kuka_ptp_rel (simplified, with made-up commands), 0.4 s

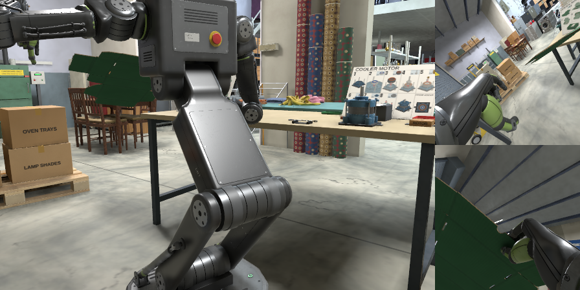R joints 4 21 -50 129 -101 -52 87, 419 -72 1060, 100 -1 0, 0 0 100, 0, tips 16 39 124, 22 51 125, 4 50 124, -13 47 122, -27 49 109. L joints -43 76 61 122 85 -47 5, 439 393 1071, 42 -12 -90, -87 25 -43, 46, tips 13 -5 121, 15 -88 122, 6 -44 74, -10 -41 66, -21 -39 60. Torso joints 397. Base. Camera -965 571 968, 81 -56 -18, -57 -82 -1

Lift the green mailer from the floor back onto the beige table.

R: PTP_REL {A1 0.44, A2 -0.40, A3 0.41, A4 1.30, A5 1.32, A6 1.04, A7 -1.97}
R: SET_index({index_x -0.9, index_y -0.6, index_z -0.3})
R: SET_middle({middle_x 0.2, middle_y 1.3, middle_z 0.4})
R: SET_ring({ring_x -0.3, ring_y -1.0, ring_z -0.3})
L: PTP_REL {A1 -0.01, A2 0.06, A3 -0.01, A4 0.01, A5 -0.05, A6 0.02, A7 0.08}
L: GRIP(45.8)
